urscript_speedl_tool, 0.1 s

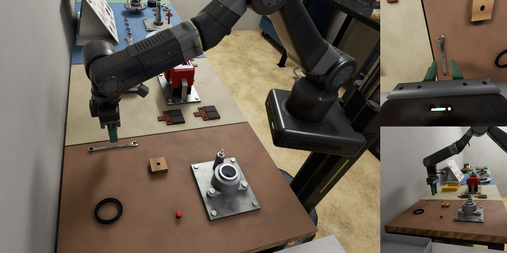R -164 517 494, 0 100 0, 25 0 -97, 33. Camera 580, 7 69 72, 99 -10 0

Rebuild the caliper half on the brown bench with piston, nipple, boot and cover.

speedl(in_tool([-0.001, -0.009, 0.069, 0.06, 0.04, -0.10]), a=5)
rq_move(179)
